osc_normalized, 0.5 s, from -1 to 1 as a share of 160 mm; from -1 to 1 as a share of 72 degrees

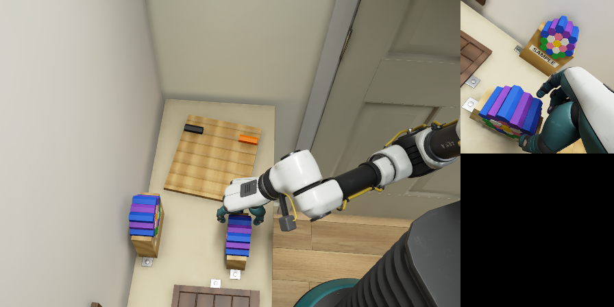R 367 -332 120, 2 5 -100, 93 -38 0, 42, tips 15 8 124, 15 86 125, 6 44 69, -10 41 61, -22 40 55. Camera 533 33 1040, -19 -50 -85, -95 32 2

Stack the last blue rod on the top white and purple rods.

[-0.021, 0.035, 0.203, 0.000, 0.000, 0.000, 0.12, 0.000, -0.014, 0.000, 0.000, 0.013, 0.000, 0.000, -0.004, 0.018, 0.001, -0.003, 0.017, -0.004, 0.001, 0.008]
